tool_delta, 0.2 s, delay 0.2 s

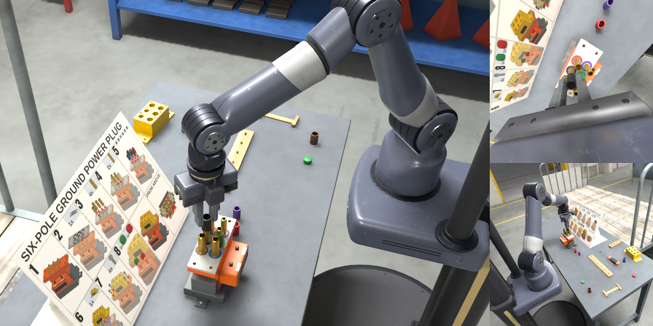R -38 887 808, 0 100 0, 87 0 49, 20. Base. Camera 1893, 3 68 74, 100 -4 0

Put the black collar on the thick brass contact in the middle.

R500500532500500500496 B500500500
